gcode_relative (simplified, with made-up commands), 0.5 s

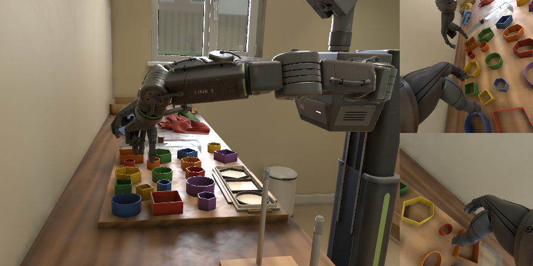R 703 -47 137, 0 0 -100, 100 0 0, 64, tips 13 0 105, 20 75 105, 5 78 105, -8 34 56, -18 32 50. L 655 176 137, -1 0 -100, -41 91 0, 63, tips 13 0 105, 20 -74 106, 5 -78 105, -9 -33 56, -18 -32 50. Base. Camera 653 1009 388, -16 -96 -22, -99 15 4

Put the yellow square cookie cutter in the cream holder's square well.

T1 G91 G1 X1.3 Y-0.2 Z-30.9 A0.0 B0.0 C0.0 S44.2
T1 M100 (thumb) 0.1 6.0 0.0
T1 M100 (index) -0.1 -4.4 0.1
T1 M100 (middle) -0.1 -3.1 0.0
T1 M100 (ring) 0.1 0.1 -1.1
T1 M100 (little) 0.1 1.2 -1.2
T2 G91 G1 X0.1 Y-0.4 Z-29.4 A0.0 B-0.4 C0.0 S44.0
T2 M100 (thumb) 0.1 -6.0 0.0
T2 M100 (index) 0.0 2.3 -0.1
T2 M100 (middle) -0.1 4.6 0.0
T2 M100 (ring) 0.0 -0.5 -1.4
T2 M100 (little) -0.2 -1.0 -1.0
